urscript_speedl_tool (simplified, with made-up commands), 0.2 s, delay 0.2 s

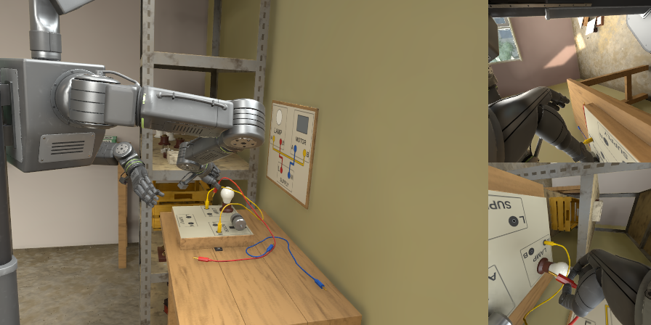R -59 347 1182, 71 66 26, -35 0 94, 2, tips 15 28 90, 16 48 92, 5 38 52, -8 36 47, -18 35 43. L -249 378 1116, 81 58 -6, 7 0 100, 81, tips 13 10 103, 18 -89 104, 3 -90 105, -11 -90 102, -24 -88 86. Base. Camera 492, 1 21 98, 100 -7 0

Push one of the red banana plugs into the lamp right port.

right: speedl(in_tool([0.070, 0.066, 0.059, -0.33, -0.29, -0.19]), a=5)
right: rq_move(255)
right: set_thumb([0.000, 0.013, -0.010])
right: set_index([0.002, -0.012, -0.011])
right: set_middle([0.000, 0.000, 0.000])
right: set_ring([0.000, 0.000, 0.000])
right: set_little([0.000, 0.000, 0.000])
left: speedl(in_tool([0.000, 0.000, 0.000, 0.00, 0.00, 0.00]), a=5)
left: rq_move(0)
left: set_thumb([0.000, 0.000, 0.000])
left: set_index([0.000, 0.000, 0.000])
left: set_middle([0.000, 0.000, 0.000])
left: set_ring([0.000, 0.000, 0.000])
left: set_little([0.000, 0.000, 0.000])
set_base([0.000, 0.000, 0.00])
